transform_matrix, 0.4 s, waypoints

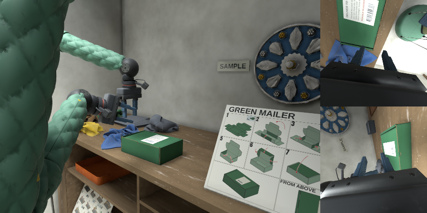R 524 -210 210, 69 -65 -32, -30 15 -94, 40. L 639 -159 190, 0 0 -100, -89 46 -1, 50. Base. Camera -294 -523 379, 96 23 -15, 23 -97 1
right matrix: -0.661 -0.299 0.688 0.524 -0.745 0.154 -0.649 -0.210 0.089 -0.942 -0.325 0.210; gripper: 0.040
left matrix: -0.458 -0.889 0.005 0.639 -0.889 0.458 -0.002 -0.159 -0.001 -0.005 -1.000 0.190; gripper: 0.050
base: 0.000 0.000 0.000

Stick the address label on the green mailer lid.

done
